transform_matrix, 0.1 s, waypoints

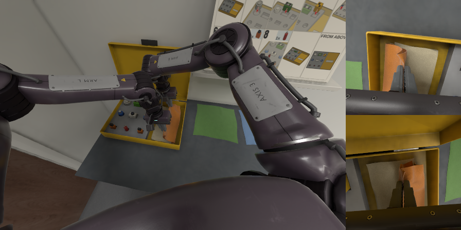R 589 -128 91, -1 -22 -97, -43 -88 21, 2. L 436 -55 91, -8 -19 -98, 42 89 -21, 2. Base. Head -15 52. Camera 130 -20 598, 59 -16 -79, -26 -97 0
right matrix: 0.901 -0.434 -0.013 0.589 -0.426 -0.877 -0.223 -0.128 0.085 0.207 -0.975 0.091; gripper: 0.002
left matrix: -0.905 0.417 -0.083 0.436 0.425 0.885 -0.189 -0.055 -0.005 -0.206 -0.979 0.091; gripper: 0.002
base: 0.000 0.000 0.000
head: -0.263 0.906

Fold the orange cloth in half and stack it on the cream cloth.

right matrix: 0.897 -0.442 -0.009 0.598 -0.433 -0.873 -0.224 -0.109 0.091 0.204 -0.975 0.073; gripper: 0.005
left matrix: -0.902 0.422 -0.092 0.444 0.432 0.882 -0.186 -0.036 0.003 -0.207 -0.978 0.072; gripper: 0.005
head: -0.245 0.905
